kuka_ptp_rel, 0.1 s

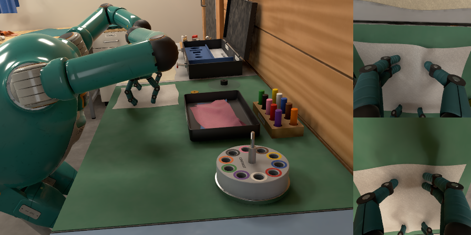R joints 129 30 -75 109 99 -89 -66, 354 84 16, -2 1 -100, -99 11 2, 50, tips 0 -38 145, 12 29 146, -12 28 146. L joints 134 98 -95 137 -76 81 59, 376 260 17, -1 0 -100, 99 -11 -1, 50, tips 0 34 145, 12 -32 146, -12 -32 147. Torso joints 298. Base. Camera 381 -1054 433, 8 91 -40, 99 -11 -7

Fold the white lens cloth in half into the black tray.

R: GRIP(46.6)
R: SET_thumb({thumb_x 0.0, thumb_y -1.0, thumb_z -0.1})
R: SET_index({index_x 0.0, index_y -1.1, index_z -0.1})
L: PTP_REL {A1 -0.04, A2 -0.01, A3 -0.01, A4 0.02, A5 -0.05, A6 -0.03, A7 0.03}
L: GRIP(0.0)
L: SET_thumb({thumb_x 0.0, thumb_y -6.9, thumb_z -3.2})
L: SET_index({index_x 0.0, index_y 6.1, index_z -1.9})
L: SET_middle({middle_x 0.0, middle_y 6.2, middle_z -2.3})
